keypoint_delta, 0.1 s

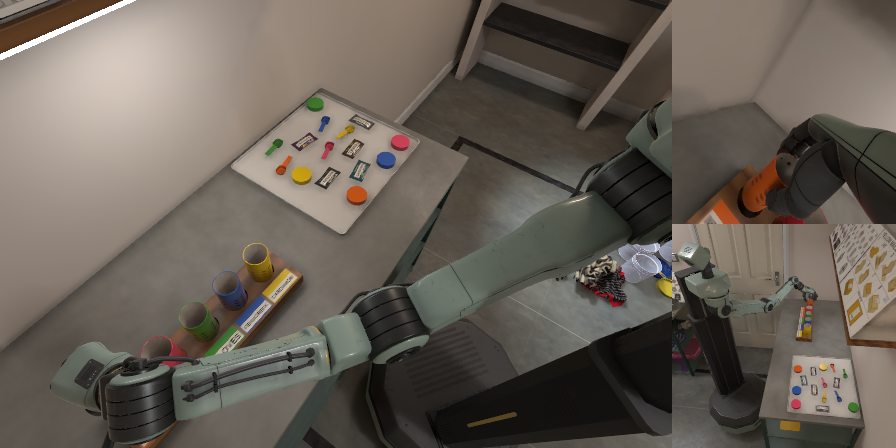R -361 677 102, -15 99 7, -92 -16 36, 49, tips 20 21 149, 31 88 150, 8 89 150, -14 51 68. Base. Camera 822, 3 83 56, 100 -4 0

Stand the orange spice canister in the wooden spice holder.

R498512498491498510517504499t500517497i499495499m500491498r500499501 B500500500
